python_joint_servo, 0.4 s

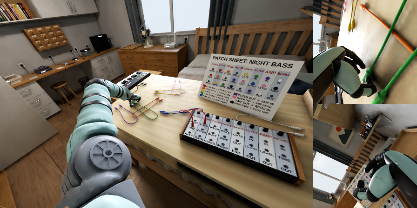R joints 44 92 -23 122 -120 4 -35, 525 -202 1201, 21 95 23, 96 -16 -22, 12, tips 15 22 90, 14 57 91, 5 36 62. L joints 63 94 -116 54 14 13 83, 388 795 801, -7 39 -92, -98 -18 0, 12, tips 14 -22 90, 14 -57 91, 5 -37 62. Torso joints 198. Base. Head 53 32. Camera 142 73 1331, 40 68 -61, 79 -60 -15
right.servo_j([0.775, 1.609, -0.395, 2.122, -2.095, 0.065, -0.616])
right.gripper.move(0.012)
right.move_thumb(0.015, 0.022, 0.090)
right.move_index(0.014, 0.057, 0.091)
right.move_middle(0.005, 0.036, 0.062)
left.servo_j([1.098, 1.646, -2.021, 0.949, 0.251, 0.227, 1.447])
left.gripper.move(0.012)
left.move_thumb(0.014, -0.022, 0.090)
left.move_index(0.014, -0.057, 0.091)
left.move_middle(0.005, -0.037, 0.062)
torso.move(0.198)
base.move(0.000, 0.000, 0.000)
head.move(0.932, 0.555)

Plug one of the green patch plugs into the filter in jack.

right.move_thumb(0.015, 0.021, 0.091)
right.move_index(0.015, 0.057, 0.091)
right.move_middle(0.005, 0.037, 0.061)
left.servo_j([1.087, 1.640, -2.011, 0.943, 0.258, 0.226, 1.441])
left.move_middle(0.005, -0.036, 0.062)
